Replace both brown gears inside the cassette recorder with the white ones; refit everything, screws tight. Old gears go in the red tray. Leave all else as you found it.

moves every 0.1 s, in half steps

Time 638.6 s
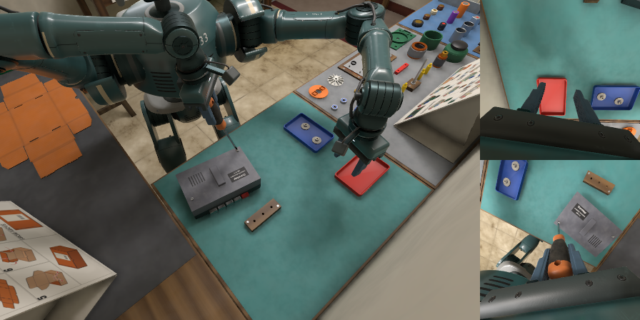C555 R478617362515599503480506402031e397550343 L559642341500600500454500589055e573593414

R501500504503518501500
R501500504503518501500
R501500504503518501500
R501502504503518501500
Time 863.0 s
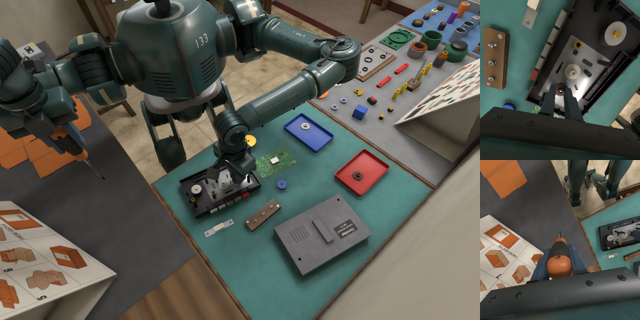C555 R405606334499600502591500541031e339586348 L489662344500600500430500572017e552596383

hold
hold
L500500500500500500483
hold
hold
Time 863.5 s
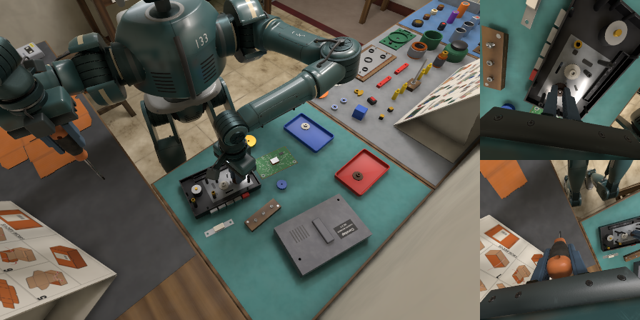C555 R405606334499600502591500541031e339586348 L489663344500600500430500572011e552596383

hold
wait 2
L500488500
L500472500
L500450500
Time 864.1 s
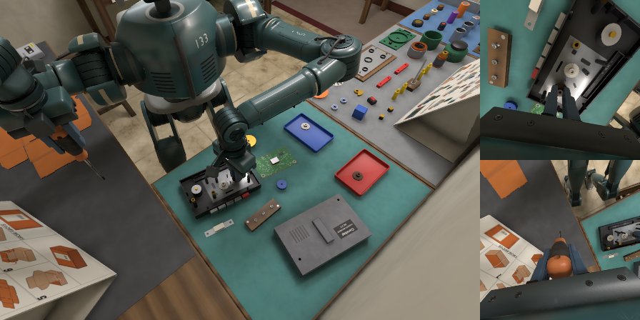C555 R405606334499600502591500541031e339586348 L489659344500600500430500572010e552595383

L504436500
L520442501
L542460503
L572480504
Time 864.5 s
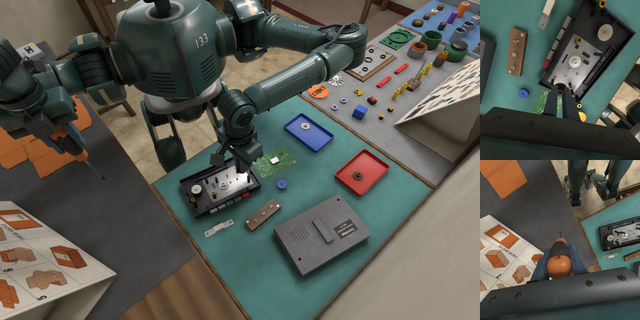C555 R405607334499600502591500541031e339586348 L495648345500600500430500572010e555590387

L596492506
L610500507e556504568
L614502508
L614500508
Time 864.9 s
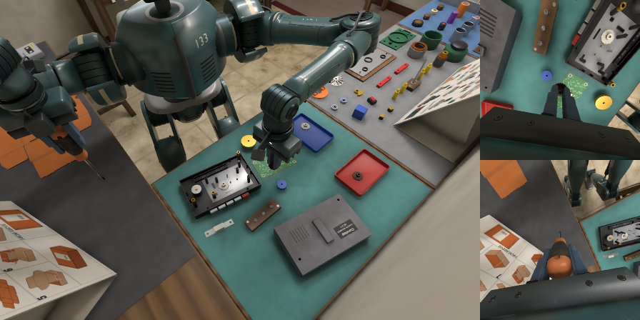C555 R405606334499600502591500541031e339586348 L517648346499600500431500572010e566591401

L614500508
L616500507
L614500508
L614500508
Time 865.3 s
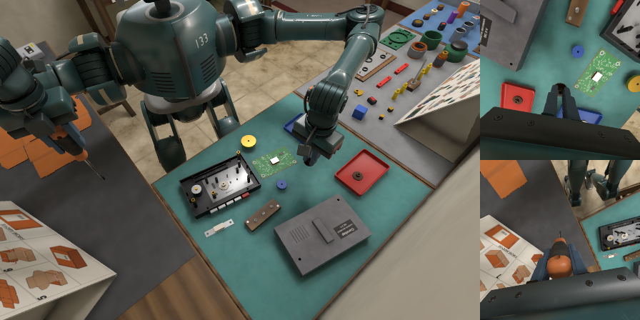C555 R405607334499600502591500541031e339586348 L541648349499600500431500572010e573595415

L614500508
L614500506e512504536
L614500506e508498533
L612498506e507504523
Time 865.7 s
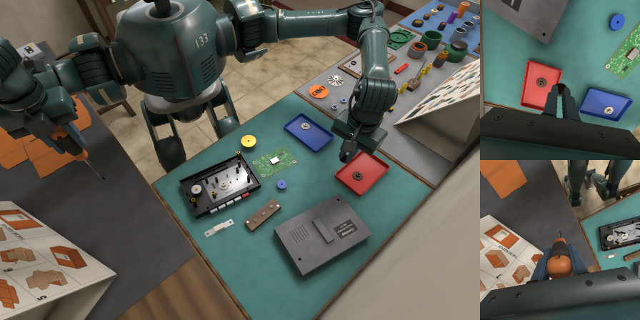C555 R405607334499600502591500541031e339586348 L565648350499600500430500572010e576596424

L607498506e505508519
L586500506502500499500e502504506
L562500504
L530500501
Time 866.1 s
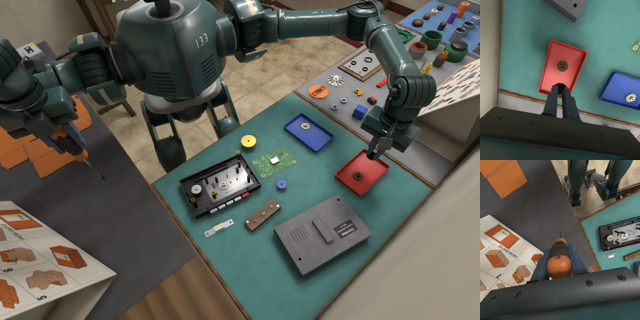C555 R405606334499600502591500541031e339586348 L581648352499600501430499572010e577597426

hold
hold
hold
hold
L500526500
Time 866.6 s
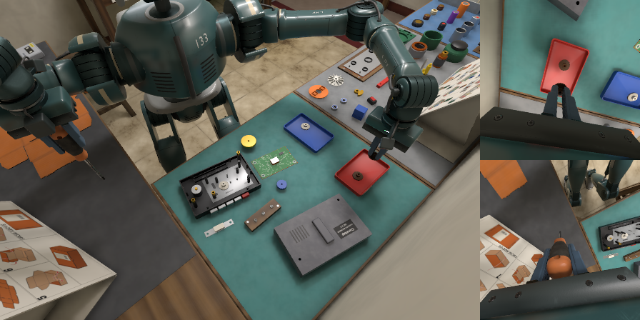C555 R405606334499600502591500541031e339586348 L582648352500600501430499572010e577597426

L499552498
L500568500
L499568498498500501500
L500554500
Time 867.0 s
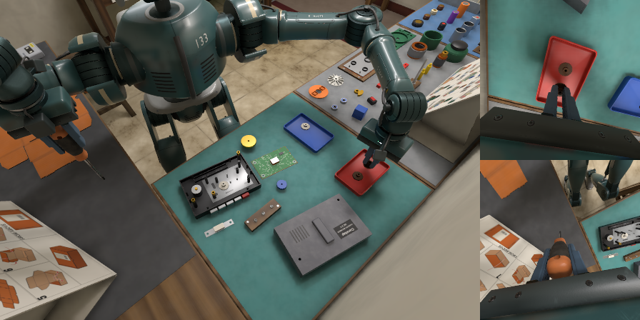C555 R405606334499600502591500541031e339586348 L582660351500600501430499572010e577602426

L500536500
L500516500
hold
R500500500
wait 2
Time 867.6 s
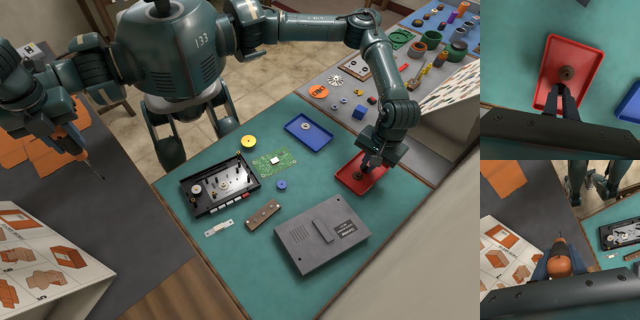C555 R404607334499600502591500541031e339586348 L582665352500600500430500572010e577603426

L500502500
L500500500500500500510
L500500500500500500508
hold
hold
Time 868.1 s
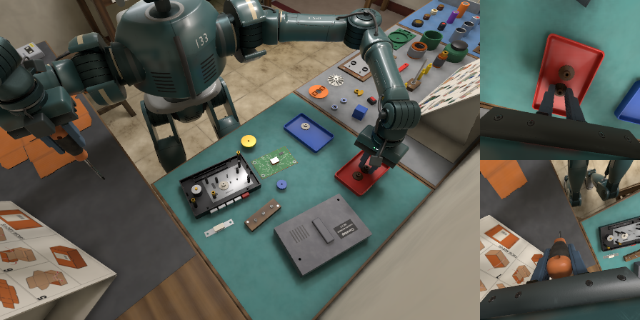C555 R404607334499600502591500541031e339586348 L582665352500600500430500572020e577603426

hold
hold
hold
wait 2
L500478500
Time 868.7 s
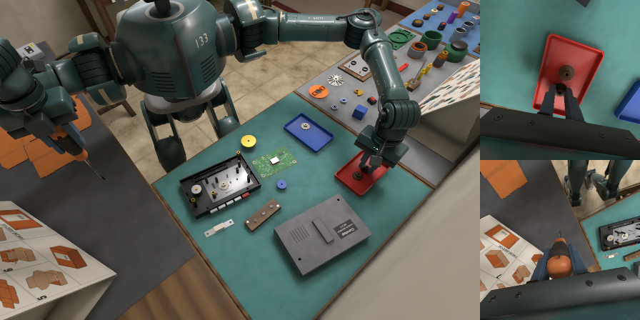C555 R405607334499600502591500541031e339586348 L582664352500600500430500572018e577603426

L500454500
L498434501
L494434507
L481450524e502478523
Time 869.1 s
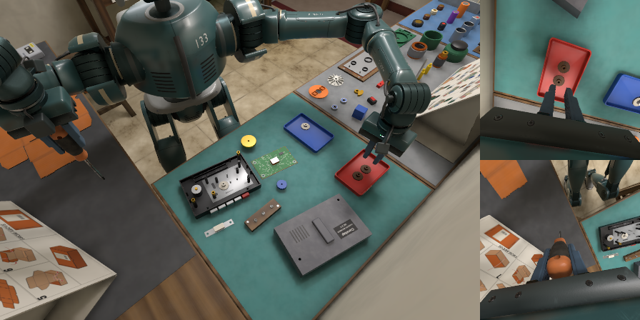C555 R405607334499600502591500541031e339586348 L581652352500600500430500572018e577600427

L467472543
L449488562
L439496575
L433500581
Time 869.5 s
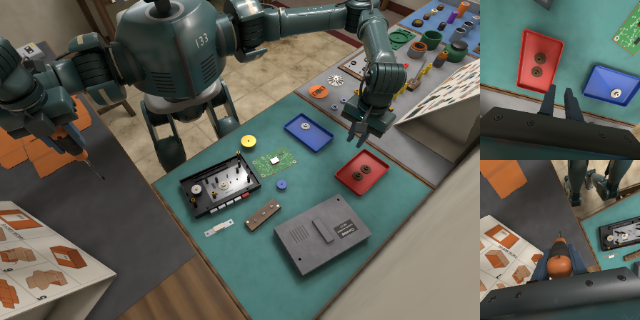C555 R405607334499600502591500541031e339586348 L570649365500600500430500572018e579599438

L432502584
L432502584
L432502584
L433500581
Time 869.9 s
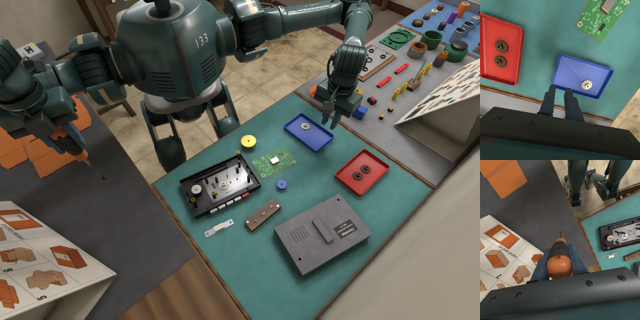C555 R405607334499600502591500541031e339586348 L555649383500600500430500572018e578602452

L436500578502498499500
L449500562
L464502541
L483500522
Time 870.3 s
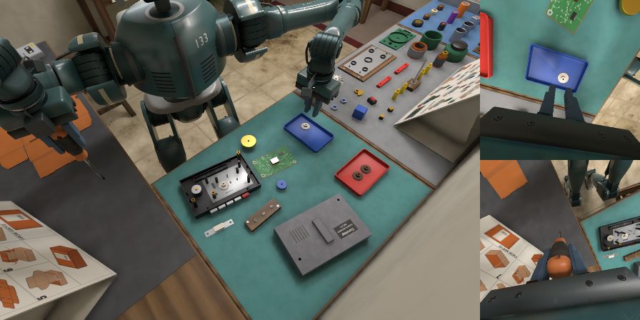C555 R404607334499600502591500541031e339586348 L545649394501600500430500571018e576604461

hold
hold
hold
L495520498
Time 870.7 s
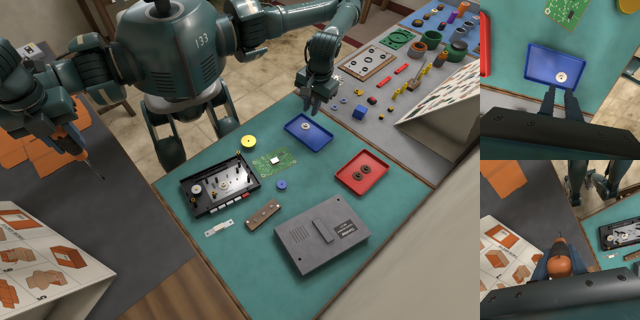C555 R404607334499600502591500541031e339586348 L545649394500600500430500571018e576604461

L492540495
L494558496
L499562498498502501500
L500552500
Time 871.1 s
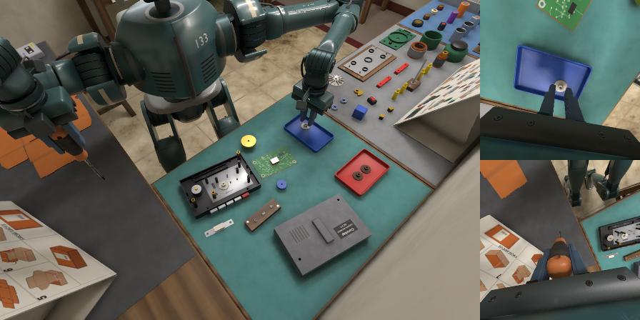C555 R405607334499600502591500541031e339586348 L544661394500600500430500572018e576606461

L500536500
L500518500
hold
hold
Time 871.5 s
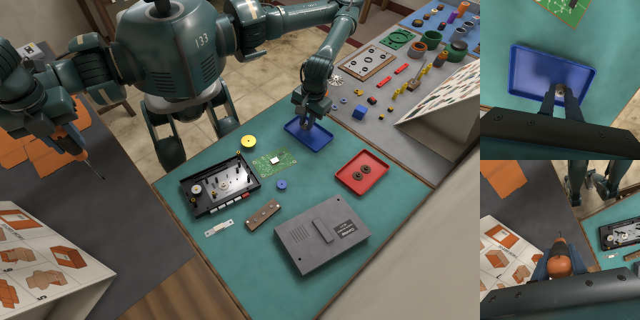C555 R405607334499600502591500541031e339586348 L544665394500600500430500572018e576606461

L500498500500500500482
hold
hold
hold
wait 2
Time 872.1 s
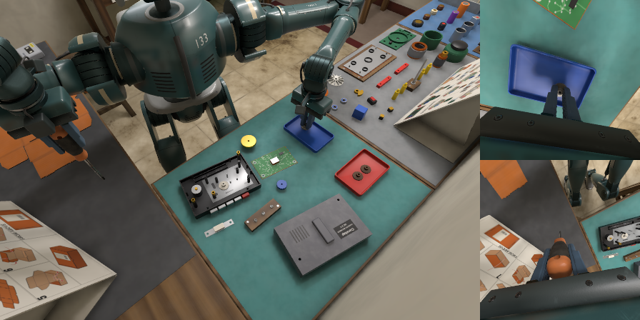C555 R405607334499600502591500541031e339586348 L544664394500600500430500572011e576606461

L500480500
L500456500
L497434497
L488428492
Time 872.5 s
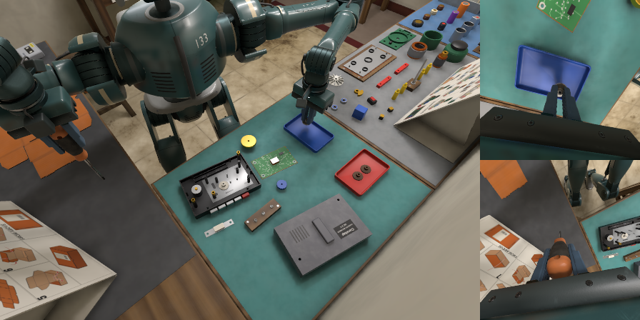C555 R405607334499600502591500541031e339586348 L544656393500600500430500572011e576605461

L471444475e508472448
L451464457e513466422
L432484440e507462390
L418496431e498462372
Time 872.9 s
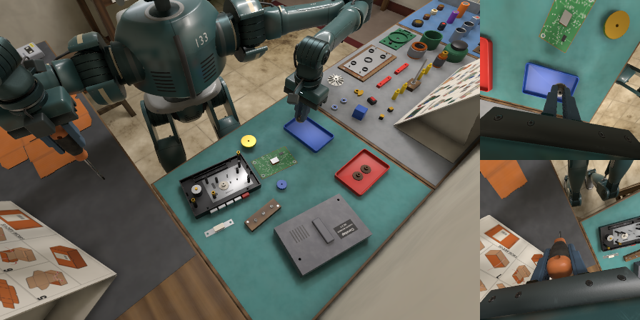C555 R405607334499600502591500541031e339586348 L535648385500600500430500572011e579599446

L414500426e485462365
L414500426
L412502427
L411502425
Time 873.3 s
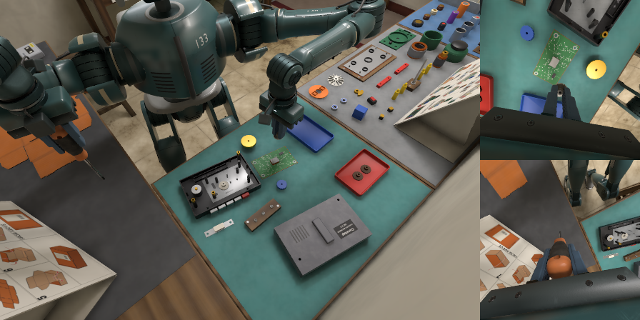C555 R405606334499600502591500541031e339586348 L517648369500600501430500572011e574592417

L413500424
L413500424e436484394
L415500428e432484406
L418500431
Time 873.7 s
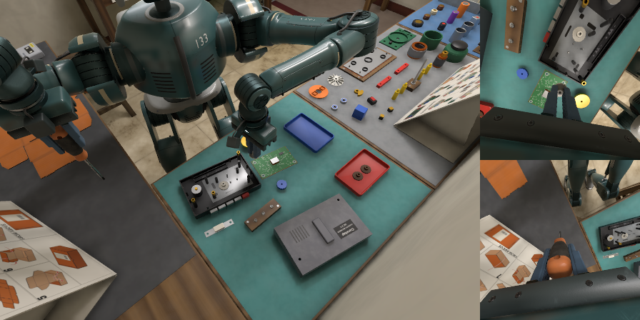C555 R405606334499600502591500541031e339586348 L499648354500600501430500572011e561589395

L433500442
L454500458
L477500479
L493500494
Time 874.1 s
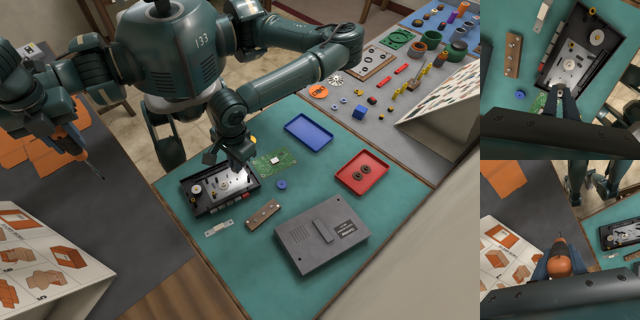C555 R404607334499600502591500541031e339586348 L489648344500600500430500572011e552589385

hold
hold
hold
L500522500
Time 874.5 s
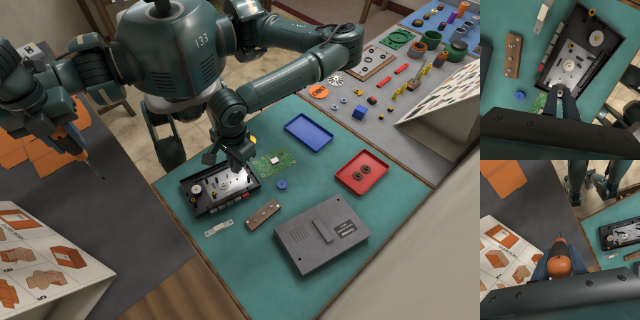C555 R404607334499600502591500541031e339586348 L489648344500600500430500572011e552589385

L499544498
L499554498
L500546500501500502500
L500530500
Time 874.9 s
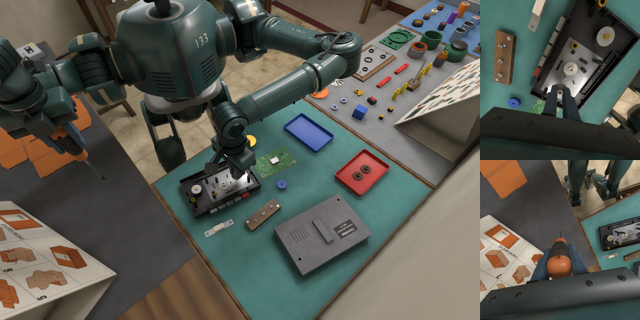C555 R404607334499600502591500541031e339586348 L489657344500600500430500572011e552594383

hold
hold
hold
L500506500
L500514500
